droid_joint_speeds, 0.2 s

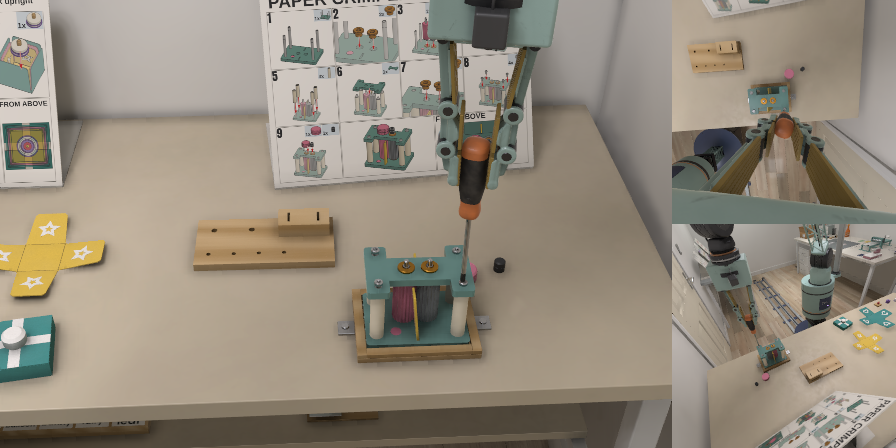R joints 57 33 83 0 64 -44, 490 -698 287, 0 0 -100, -21 -98 0, 28. Torso joints 46. Base. Camera -322 -510 869, 77 -3 -63, -5 -100 0

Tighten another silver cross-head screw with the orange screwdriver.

[0.01, 0.01, -0.01, 0.01, 0.00, -1.55, 0.88, 0.000, 0.000, 0.000, 0.00]
